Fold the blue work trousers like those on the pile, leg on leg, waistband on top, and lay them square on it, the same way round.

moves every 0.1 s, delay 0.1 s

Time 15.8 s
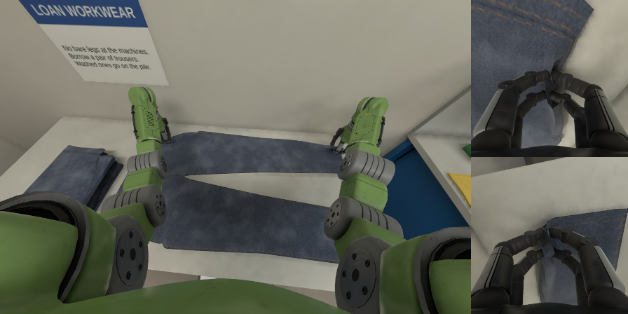C556 R629660374500600500478500403000t518489644i518505642m482507643r482490644e590597307 L410660390500600500479500598000t519509644i518494642m482491644r482507643e433612317

R499484492 L499484493499504500500i500526485
R499485492499498500500t500521489 L499484493500503500500
R499485491 L499484492500503500500
R498485490500498500500m500472483 L499485490500503500500
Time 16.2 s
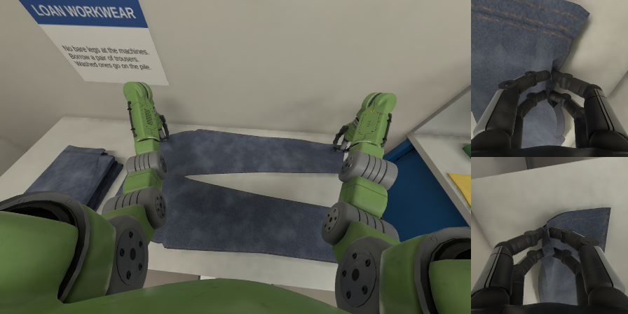C556 R628654372500600500481500402000t518489644i518505642m482507643r482491645e589595305 L410654388500600500484500599000t519509644i518494643m482492644r482507643e433611317

R499485489500498500500 L499485490500503500500m500529482
R499485488i500473484 L499485489499503500500
R498485488499499500500r500531481 L499486489499503500500
R498489490499498500500 L499488491
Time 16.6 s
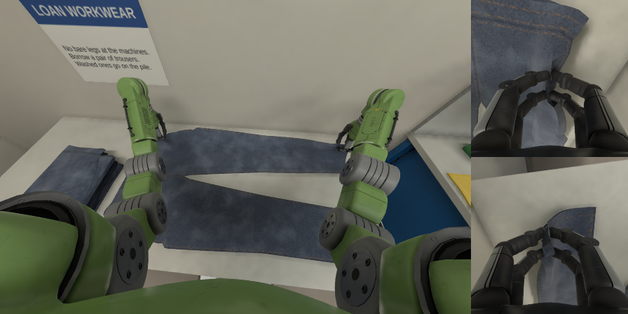C556 R628648368500600500483500401000t518489645i518505643m482507643r482491645e588595302 L410648384500600500488500599000t519509644i518494643m482492644r482507643e433610315

R499492493i500473483 L499491493500502500500
R500495496 L499495495
hold
hold
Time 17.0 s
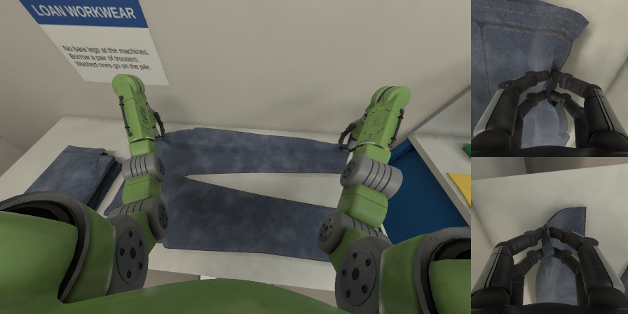C556 R627645365500600500485500401000t518488645i518504643m482507643r482491645e587594300 L409645382500600500491500600000t519509644i518494643m482492644r482507643e433609313

hold
Le501489500
hold
hold
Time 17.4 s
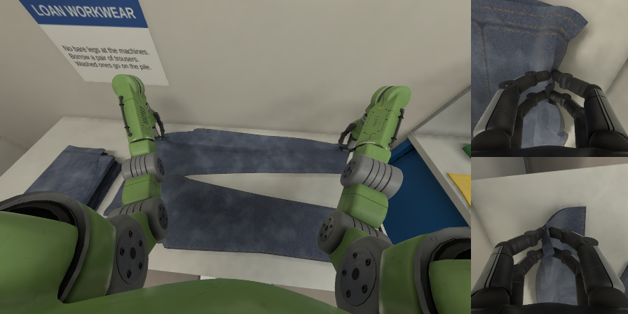C556 R627645365500600499485499401000t518488645i518504643m482507643r482491645e587593300 L409645382500600500491500600000t519509644i518494643m482492644r482507643e433608313

hold
hold
hold
hold
R500499498
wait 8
R500498498501500500500 L500498498
R499494496502500500500 L500494496502501500500
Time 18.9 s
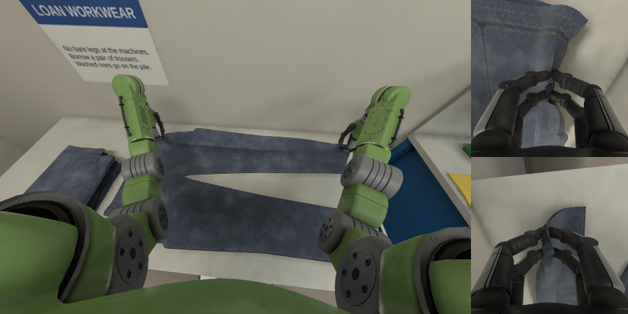C556 R627645365500600499485499401000t518488645i518504643m482507643r482491645e587593300 L409645382500600500491500600000t519509644i518494643m482492644r482507643e433608313

R499490493504499500500 L499489493504502500500
R500484488507498499500 L498483488506503500500
R499480484509498499500 L498479484508504500500
R499478482509498499500 L498478482509504500500
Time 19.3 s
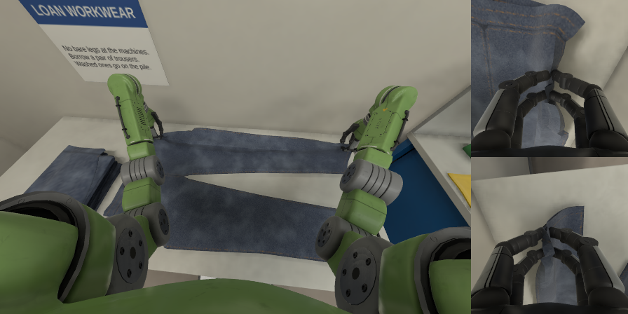C556 R627641363500600505486505401000t518488645i518504643m482507643r482491645e586595296 L409641380500600505493495600000t519509644i518494643m482492644r482507643e433608309

R499479481509498499500 L497480481509504500500
R499482481509498499500 L497482481509505500500
R499483480510498499500 L497483480509505500500
R499484479510498499500 L498484479510505500500
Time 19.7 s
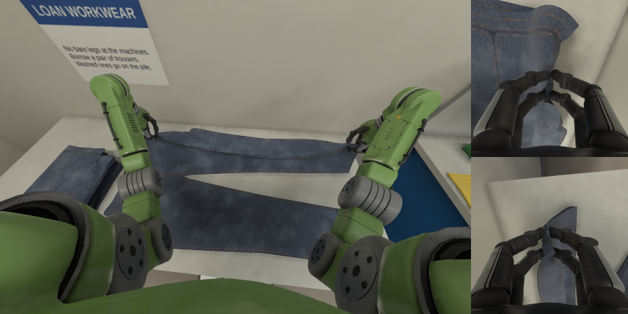C556 R626633357502598519489519402000t518488645i518504643m482507643r482491645e583599286 L409633373501598518499482598000t519509644i518494643m482492644r482507643e434611301

R499485477510498499500 L497485478510505500500
R499488480508498499500m500472483 L498488480508504500500
R499491485506499500500 L498491485505503501500
R500495492 L499496492503502500500t499479489
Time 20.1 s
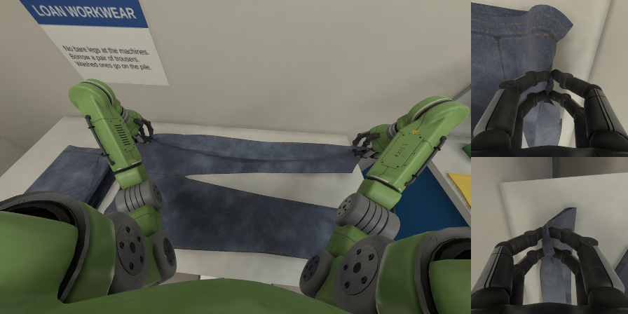C555 R626627348503594533492533406000t518488645i518504643m482506643r482491645e580604276 L408627365502595533506467594000t519509644i518495642m482492644r482507643e434615290

L499499497501501500500
Lr500471482e505481490
L499499500i500527484m500529482
hold
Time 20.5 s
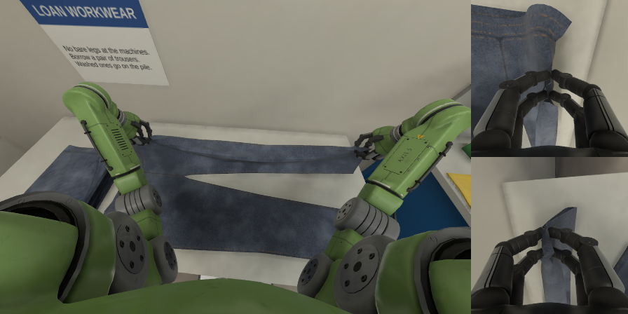C556 R626626347502594534492534406000t518488645i518504643m482506643r482491645e580604275 L408626364502594534508466594000t519508645i518494643m482492644r482507643e434616289

Lm500530482
R500499498 Lt500479488i500527483r500471482
hold
L500499499r500470482
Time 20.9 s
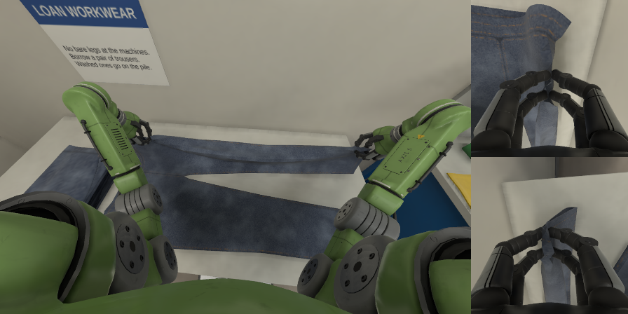C556 R626626347502594534492534406000t518488645i518504643m482506643r482491645e580604275 L408626364502594534508466594000t519508645i518494643m482492644r482507644e434615290

hold
Lm500530481
Lt499478488
Lr500470481
Lm500531481
